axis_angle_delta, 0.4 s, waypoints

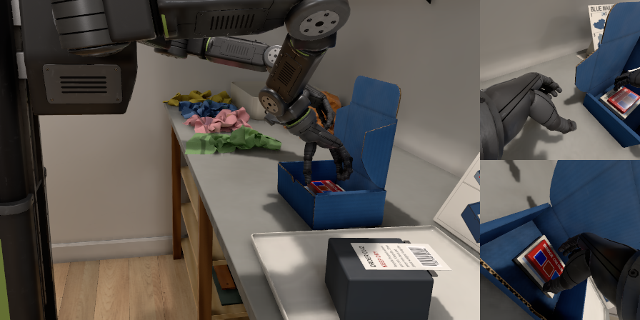R 511 3 68, 4 -26 -97, 99 14 0, 65, tips 12 0 105, 18 78 106, 4 78 105, -10 78 102, -23 79 90. L 561 215 139, -17 -58 -80, -98 21 6, 61, tips 13 -3 104, 18 -76 105, 3 -76 105, -11 -76 102, -23 -78 91. Base. Camera 120 -913 390, 21 94 -28, 98 -21 3

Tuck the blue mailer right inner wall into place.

right position: -1.0 -1.6 1.2; rotation: 0.17 0.31 0.94 27.0; gripper: 6.6; thumb: 0.0 0.0 0.0; index: 0.0 0.1 0.0; middle: 0.0 0.0 0.0; ring: 0.0 0.0 0.0; little: 0.0 0.1 0.0
left position: 9.0 -5.2 -1.5; rotation: -0.91 0.32 0.28 21.3; gripper: 6.0; thumb: 0.0 0.0 0.0; index: 0.1 0.0 0.0; middle: 0.0 -0.1 0.0; ring: 0.0 0.0 0.0; little: 0.0 0.0 0.0
base: 0.0 0.0 0.0
